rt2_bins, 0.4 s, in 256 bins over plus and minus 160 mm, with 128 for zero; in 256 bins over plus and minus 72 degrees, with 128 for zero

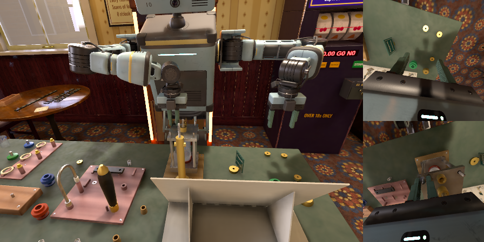R 345 2 961, 0 0 -100, 0 100 0, 16. L 345 420 962, 0 0 -100, 0 100 0, 70. Base. Camera 1042 137 1346, -87 -13 -47, -12 99 -5

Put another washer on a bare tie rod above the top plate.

0 128 128 127 128 128 128 189 128 128 128 128 128 128 94 128 128 128
